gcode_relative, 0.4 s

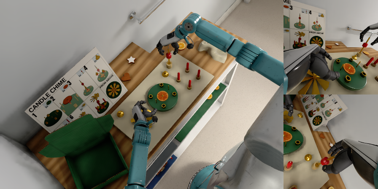R 663 -211 990, 0 0 -100, 80 60 0, 44, tips 15 17 124, 24 76 125, 6 76 125. L 545 50 933, 8 -79 -61, -99 -11 0, 33, tips 15 -14 124, 15 -80 126, 6 -43 74. Base. Camera 117 328 2027, 40 -24 -88, -69 -72 -12

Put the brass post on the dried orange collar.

T1 G91 G1 X0.0 Y0.1 Z-17.9 A0.0 B0.0 C0.0 S44.5
T2 G91 G1 X0.0 Y0.0 Z0.0 A0.0 B0.0 C0.0 S16.0
T2 M100 (thumb) 0.0 -7.1 0.1
T2 M100 (index) 0.0 7.7 0.1
